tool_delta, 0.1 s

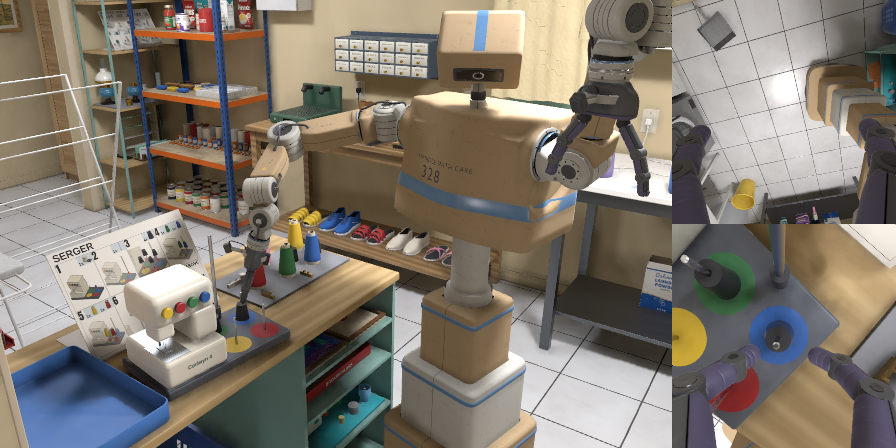R -263 803 1516, -28 96 0, 3 0 100, 42, tips 0 -29 145, 0 29 146. L 397 292 918, 0 100 0, -65 0 76, 126, tips 0 75 146, 0 -74 147. Base. Camera 906, -1 37 93, 100 2 0

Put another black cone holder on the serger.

R488517487501500500499t500499500i500500500 L500500500500500500500
